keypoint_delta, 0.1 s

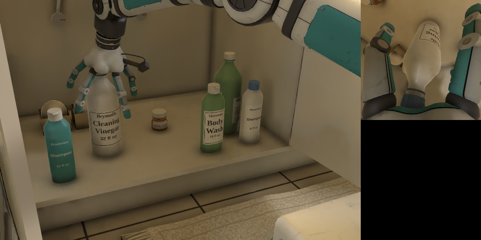R -206 359 928, -21 95 22, -89 -10 -44, 158, tips 0 -89 147, 108 -35 133, 52 72 147, -52 72 147, -108 -35 133. Camera 657, 0 42 91, 100 -1 0

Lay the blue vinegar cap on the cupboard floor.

R500500500496500498504500502t500499500i504499496m500501500r500500500l496499496
